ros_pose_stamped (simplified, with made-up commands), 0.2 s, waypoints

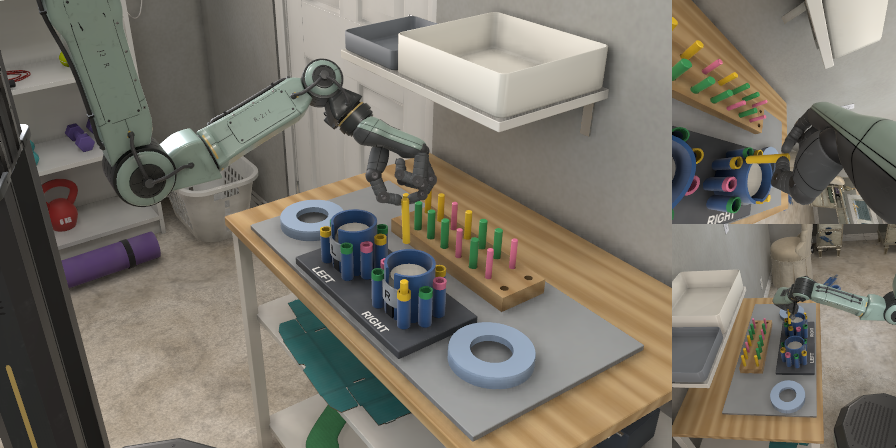R 561 9 211, 2 -49 -87, 99 -11 8, 1, tips 23 40 129, 24 68 131, 8 54 76, -14 51 67. Base. Camera 259 -1115 857, 13 85 -51, 98 -17 -4
pose: {position: {x: 0.5611, y: 0.0088, z: 0.2115}, orientation: {x: 0.727, y: 0.639, z: -0.161, w: 0.195}}
gripper: {position: 0.0014}
thumb: {thumb_x: 0.0229, thumb_y: 0.0403, thumb_z: 0.1291}
index: {index_x: 0.0245, index_y: 0.0677, index_z: 0.1307}
middle: {middle_x: 0.0082, middle_y: 0.0538, middle_z: 0.0759}
ring: {ring_x: -0.0138, ring_y: 0.0514, ring_z: 0.0672}
base: {forward: 0.0000, left: 0.0000, turn_left: 0.000}

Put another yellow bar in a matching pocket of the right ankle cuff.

pose: {position: {x: 0.5608, y: 0.0068, z: 0.2035}, orientation: {x: 0.727, y: 0.640, z: -0.158, w: 0.193}}
gripper: {position: 0.0000}
thumb: {thumb_x: 0.0225, thumb_y: 0.0449, thumb_z: 0.1275}
index: {index_x: 0.0251, index_y: 0.0621, index_z: 0.1273}
middle: {middle_x: 0.0081, middle_y: 0.0539, middle_z: 0.0767}
ring: {ring_x: -0.0138, ring_y: 0.0515, ring_z: 0.0680}
base: {forward: 0.0010, left: 0.0000, turn_left: 0.000}
